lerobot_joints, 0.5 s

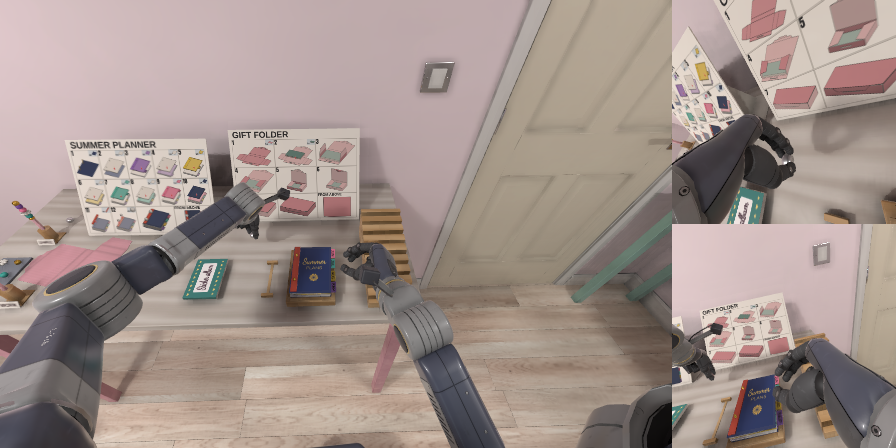R joints -36 -7 17 122 -7 -48 65, 481 -63 178, 49 62 -61, 85 -48 20, 13, tips 15 33 124, 24 61 126, 6 61 125, -10 40 66, -21 39 60. L joints 20 69 -83 49 35 -64 68, 697 195 69, 1 0 -100, -89 -45 0, 11, tips 15 -33 124, 23 -57 125, 6 -60 126, -10 -42 56, -22 -42 51. Torso joints 600. Base. Camera 115 -6 664, 71 -6 -70, -8 -100 0
{"right_j1.pos": -36.2, "right_j2.pos": -7.0, "right_j3.pos": 17.0, "right_j4.pos": 122.1, "right_j5.pos": -7.4, "right_j6.pos": -47.5, "right_j7.pos": 64.8, "right_grip.pos": 14, "right_thumb_x.pos": 14.6, "right_thumb_y.pos": 32.8, "right_thumb_z.pos": 124.2, "right_index_x.pos": 23.9, "right_index_y.pos": 61.1, "right_index_z.pos": 125.8, "right_middle_x.pos": 6.4, "right_middle_y.pos": 60.7, "right_middle_z.pos": 125.2, "right_ring_x.pos": -10.0, "right_ring_y.pos": 40.0, "right_ring_z.pos": 65.9, "right_little_x.pos": -21.0, "right_little_y.pos": 38.6, "right_little_z.pos": 59.7, "left_j1.pos": 19.5, "left_j2.pos": 69.3, "left_j3.pos": -82.8, "left_j4.pos": 49.4, "left_j5.pos": 35.3, "left_j6.pos": -63.7, "left_j7.pos": 67.6, "left_grip.pos": 11, "left_thumb_x.pos": 15.4, "left_thumb_y.pos": -32.6, "left_thumb_z.pos": 124.3, "left_index_x.pos": 23.2, "left_index_y.pos": -56.9, "left_index_z.pos": 125.2, "left_middle_x.pos": 6.2, "left_middle_y.pos": -60.0, "left_middle_z.pos": 125.8, "left_ring_x.pos": -10.5, "left_ring_y.pos": -42.2, "left_ring_z.pos": 56.3, "left_little_x.pos": -21.8, "left_little_y.pos": -41.9, "left_little_z.pos": 51.2, "t1.pos": 600.2, "forward.pos": 0.0, "left.pos": 0.0, "turn_left.pos": 0.0}

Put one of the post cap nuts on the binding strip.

{"right_j1.pos": -36.2, "right_j2.pos": -7.0, "right_j3.pos": 17.0, "right_j4.pos": 122.0, "right_j5.pos": -7.4, "right_j6.pos": -47.4, "right_j7.pos": 64.8, "right_grip.pos": 14, "right_thumb_x.pos": 14.6, "right_thumb_y.pos": 32.0, "right_thumb_z.pos": 124.5, "right_index_x.pos": 23.9, "right_index_y.pos": 61.1, "right_index_z.pos": 125.8, "right_middle_x.pos": 6.3, "right_middle_y.pos": 60.6, "right_middle_z.pos": 125.5, "right_ring_x.pos": -10.2, "right_ring_y.pos": 39.9, "right_ring_z.pos": 65.1, "right_little_x.pos": -20.6, "right_little_y.pos": 38.6, "right_little_z.pos": 59.7, "left_j1.pos": 17.0, "left_j2.pos": 72.1, "left_j3.pos": -82.2, "left_j4.pos": 59.2, "left_j5.pos": 34.6, "left_j6.pos": -78.1, "left_j7.pos": 78.7, "left_grip.pos": 0, "left_thumb_x.pos": 15.4, "left_thumb_y.pos": -43.0, "left_thumb_z.pos": 121.4, "left_index_x.pos": 22.9, "left_index_y.pos": -53.2, "left_index_z.pos": 124.2, "left_middle_x.pos": 6.1, "left_middle_y.pos": -52.9, "left_middle_z.pos": 122.6, "left_ring_x.pos": -10.6, "left_ring_y.pos": -42.1, "left_ring_z.pos": 56.2, "left_little_x.pos": -21.2, "left_little_y.pos": -41.2, "left_little_z.pos": 51.8, "t1.pos": 600.7, "forward.pos": 0.0, "left.pos": 0.0, "turn_left.pos": 0.0}
